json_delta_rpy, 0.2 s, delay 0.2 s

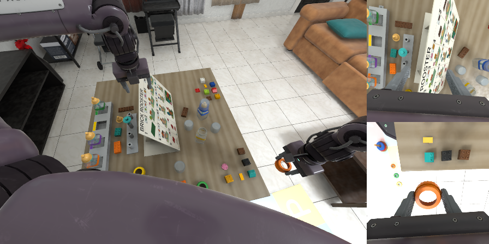R 385 -330 152, 0 0 -100, 87 49 0, 54. L 497 309 316, 15 9 -98, 49 -87 -1, 78. Base. Head 14 57. Camera 146 37 716, 51 12 -85, 25 -97 1

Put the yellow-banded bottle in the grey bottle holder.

{"right": {"position": {"x": -0.4, "y": 0.7, "z": -0.2}, "grip": 0.44}, "left": {"position": {"x": -2.5, "y": -53.0, "z": -2.4}, "rotation": {"roll": -0.7, "pitch": 1.5, "yaw": -5.2}}}
